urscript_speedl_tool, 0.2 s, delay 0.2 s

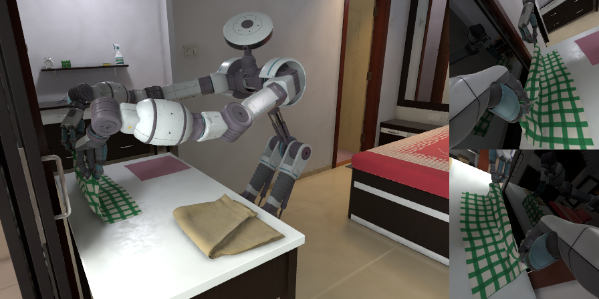R -656 378 1294, -1 100 -7, -15 -7 -99, 0, tips 21 53 151, 31 68 154, 6 68 153. L -442 376 958, -7 100 5, 84 9 -53, 0, tips 23 -51 151, 31 -70 154, 6 -67 152. Base. Camera 1394, -1 30 95, 100 3 0

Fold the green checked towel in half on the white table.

speedl(in_tool([0.000, 0.000, 0.000, 0.00, 0.00, 0.00]), a=5) # right
rq_move(255) # right
set_thumb([0.000, 0.000, 0.000]) # right
set_index([0.000, 0.000, 0.000]) # right
set_middle([0.000, 0.000, 0.000]) # right
speedl(in_tool([0.000, 0.000, 0.000, 0.00, 0.00, 0.00]), a=5) # left
rq_move(255) # left
set_thumb([0.000, 0.000, 0.000]) # left
set_index([0.000, 0.000, 0.000]) # left
set_middle([0.000, 0.000, 0.000]) # left
set_base([0.000, 0.000, 0.00])
